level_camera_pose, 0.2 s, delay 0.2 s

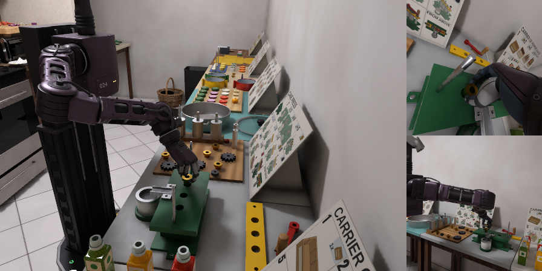R -38 480 718, 0 100 0, 79 0 -62, 25, tips 13 21 104, 20 58 106, 5 59 105, -8 36 47, -18 35 43. Base. Camera 1408, 1 43 90, 100 -2 0
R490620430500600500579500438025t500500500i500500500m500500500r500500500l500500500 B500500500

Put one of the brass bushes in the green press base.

R491621430500600500579500438010t501518495i499492498m500490497r500499500l501499501
